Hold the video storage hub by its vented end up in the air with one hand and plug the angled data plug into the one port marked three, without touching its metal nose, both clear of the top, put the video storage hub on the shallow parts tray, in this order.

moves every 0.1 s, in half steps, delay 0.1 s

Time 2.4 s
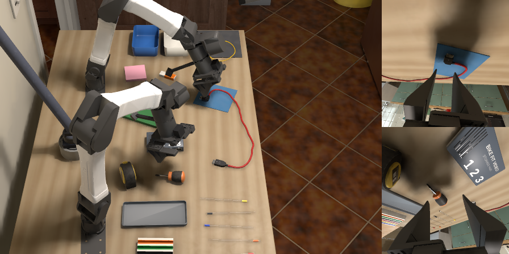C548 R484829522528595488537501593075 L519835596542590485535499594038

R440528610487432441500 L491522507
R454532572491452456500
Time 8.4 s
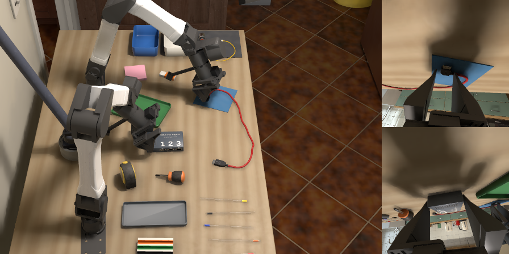C548 R473843543558581505488502599075 L518843596539590482540500592038

R497518491495500503460
R497518491495500505490
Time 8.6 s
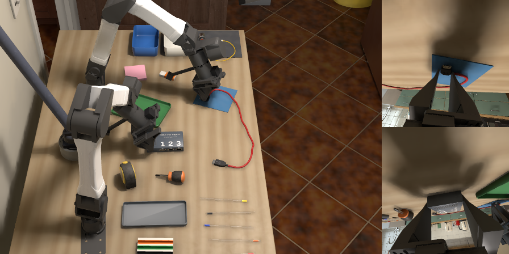C548 R473843543558581505488502599070 L518842596540590482540500592021

R497518491495500505490
R497518491495500505490
R501500496498498502500 L508476499501500492500
R505466505502494498500 L502472500501500496500
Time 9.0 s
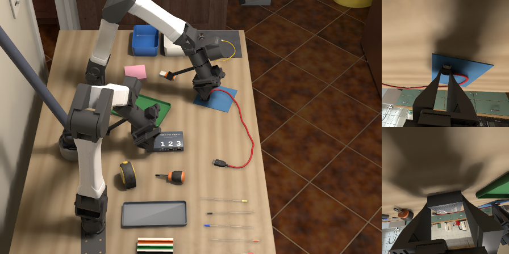C548 R473843543558581505488502599070 L519842596540590482540500592020

R508440515504482499500 L500464502502500498500
R508424526501466504500 L500454502502498498500
R513418545501448508500 L504440501503494496500
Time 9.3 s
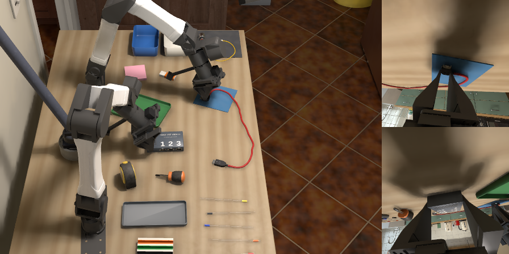C548 R473843543558581505487503599070 L518842596540590482540500592020

R527424569502432511500 L510428500504488490500
R539432583503418507500 L511418496502482486500
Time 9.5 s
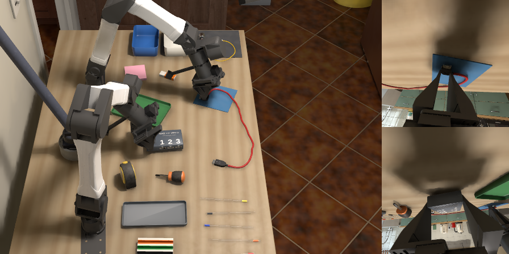C548 R472840543555583508479505598070 L518841596538591483540501592020

R549436587504406503500 L511412492503478482500
R556438590507396495500 L510408489503474480500
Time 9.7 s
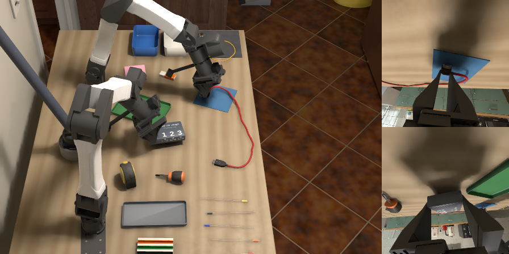C548 R474836547551585515466504594070 L518838596540590484538499593020

R563440595510392487500 L512406488502472478500
R571442597513390480500 L510404489502472476500
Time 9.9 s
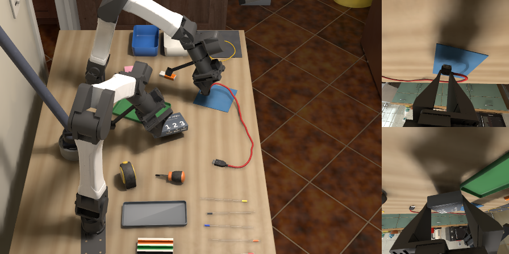C548 R477832551545586524448504585070 L519834596543589486534498594020

R579440600517390472500 L508404489500470476500
R585438601520392463500 L506404489500472476500
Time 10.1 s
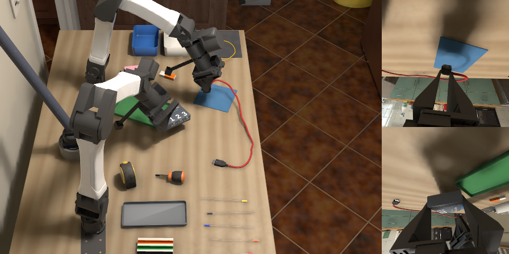C548 R480830555540585534431504572070 L519829594547587489530496595020

R591438602525394458500 L504404488498472473500
R592438596526402454500 L498414489498474477500
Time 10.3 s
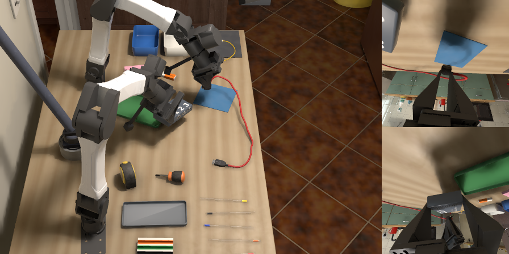C548 R485828559534584543417506555070 L519824593552585492524495597020

R589440587526410454500 L489432494499478482500
R579444578523424457500 L482450497
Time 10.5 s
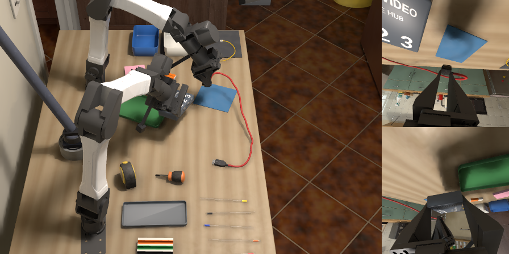C548 R490826563529580552408510537070 L519820592556583494520494598020

R564448565520438465500 L480464499499486492500
R550452555517452472500 L480474499
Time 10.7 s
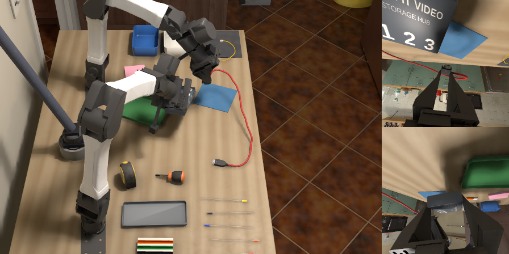C548 R494825566526577559404516521070 L519816591559581495516494598020

R539456549516464478500 L480484499501492496500
R532458542 L480490499
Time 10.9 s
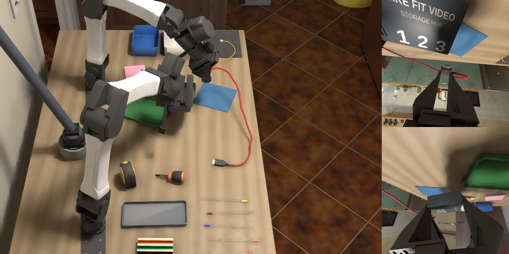C548 R497824568522575562403521510070 L519814591561579496514494599020

hold
hold
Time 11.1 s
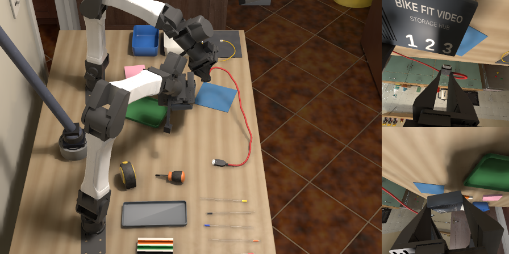C548 R498823570520574564403524504070 L518814590561579496514494599020

L487492504
hold
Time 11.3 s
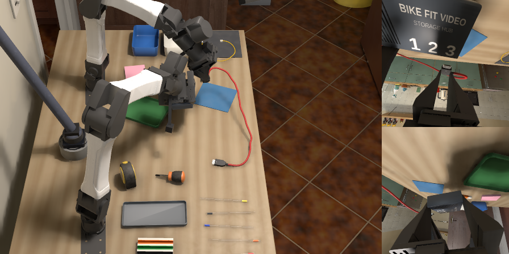C548 R499822570520573565403524502070 L517814590561579497513494599020

hold
hold
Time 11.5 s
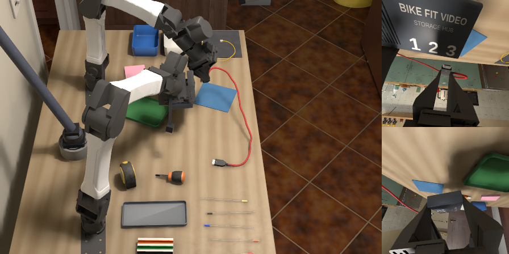C548 R499822570519573565403525501070 L517814590561579497513494599020

hold
L490492498497496495500
L493494495495498491500
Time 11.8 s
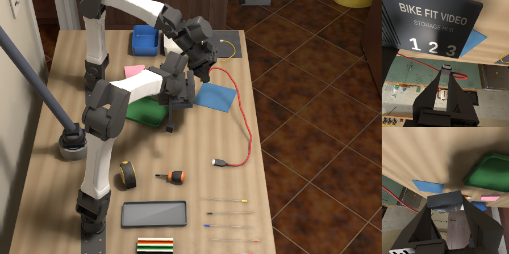C548 R499822570519573565403525501070 L517814590561579497513494599020

L489498492493498491500
L487500492
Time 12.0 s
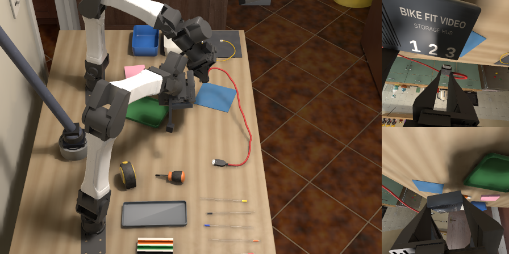C548 R499822570519573565403525501070 L516815590561579497513494599020

L485500491
L483498491
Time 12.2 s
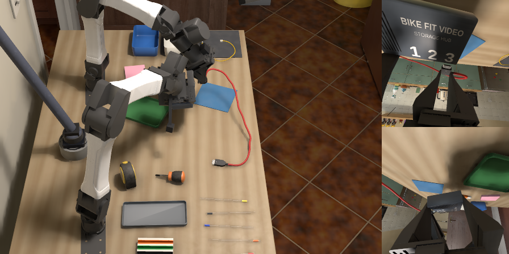C548 R499822570519573565403525501070 L515816590561579497513494599020

L487494494
L495490493
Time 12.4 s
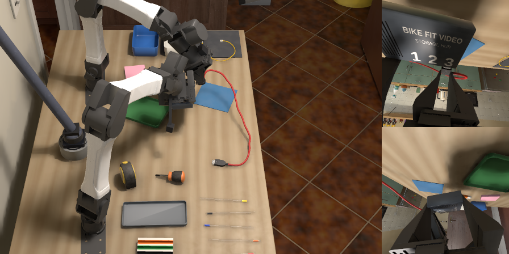C548 R499822570519573565403525501070 L513817590561579496513495599020

hold
hold
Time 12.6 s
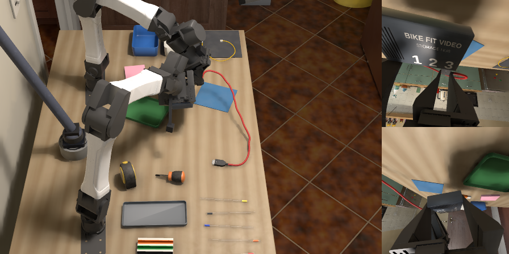C548 R499822570519573565403525501070 L513817590561579496513495599020

hold
hold
hold
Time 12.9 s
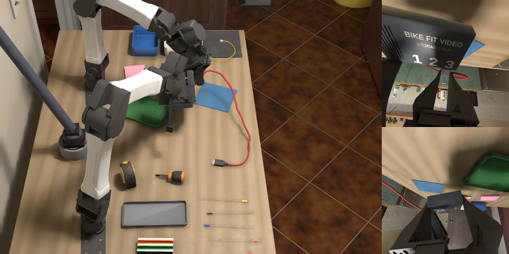C548 R499822570519573565403525501070 L513817590562579496513495599020

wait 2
R518468523 L492488501498496498500
R517466521 L485490506500494500500
R519464519513500492500 L481492507502494502500
R525460518514502490500 L474496508503494505500
R536456518514504486500 L468502509505496509500
